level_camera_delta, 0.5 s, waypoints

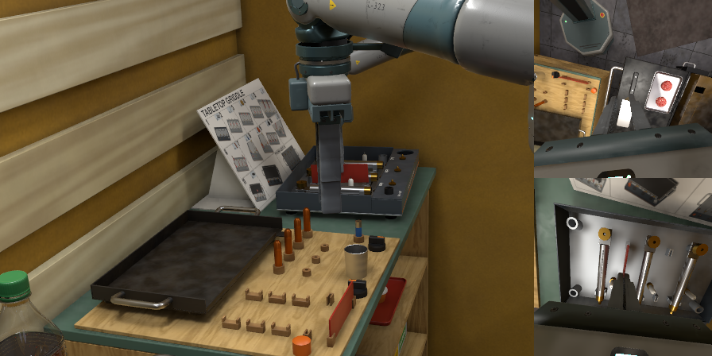R 154 585 1849, 5 100 -1, 28 0 96, 2. L 62 329 908, 0 100 0, 3 0 -100, 28. Base. Camera 1528, -2 31 95, 100 6 0

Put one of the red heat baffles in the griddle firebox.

R496507501500501501498 L500500500 B500500500
